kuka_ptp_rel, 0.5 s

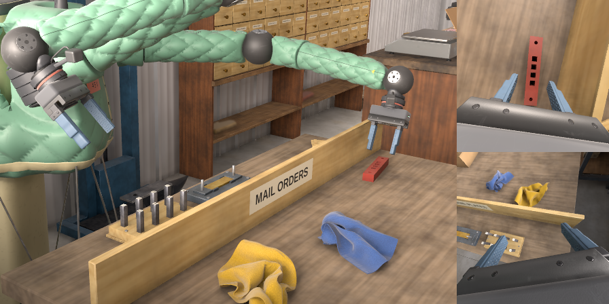R joints 118 0 80 142 -84 -104 45, 344 -631 285, 66 -10 -74, -12 -99 3, 110. L joints 91 17 -97 52 -61 82 -87, 998 34 67, -20 -37 -91, -88 48 0, 60. Torso joints 575. Base. Camera 710 -1786 653, -9 94 -32, 100 10 2

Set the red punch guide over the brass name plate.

R: PTP_REL {A1 0.01, A2 -0.07, A3 -0.06, A4 0.01, A5 -0.04, A6 0.00, A7 0.04}
L: PTP_REL {A1 -1.96, A2 -0.66, A3 -0.49, A4 1.87, A5 -1.10, A6 -3.47, A7 3.49}
L: GRIP(59.2)
